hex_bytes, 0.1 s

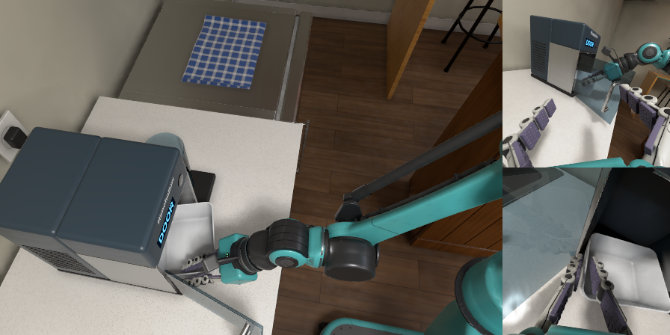R -139 774 208, -74 67 -2, -10 -9 99, 16. L -79 707 -8, -26 7 96, 86 -44 26, 116. Camera 855, -2 86 51, 100 2 0

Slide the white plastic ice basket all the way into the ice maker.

7FB80473F80B808822DCA800800800800800800000
